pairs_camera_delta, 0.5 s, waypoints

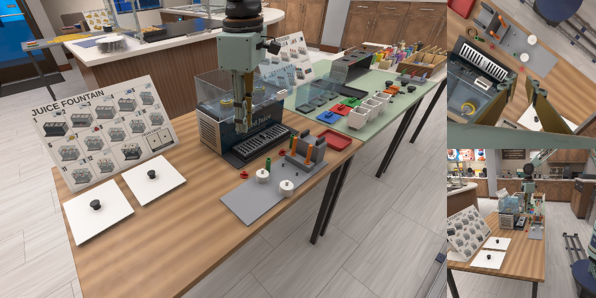R 59 -81 653, 6 79 61, -41 58 -70, 26. Base. Camera 558, -6 -79 -61

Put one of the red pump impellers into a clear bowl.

position x=+11 y=+147 z=+113 rotation rx=-0.2 ry=-0.2 rz=+0.1
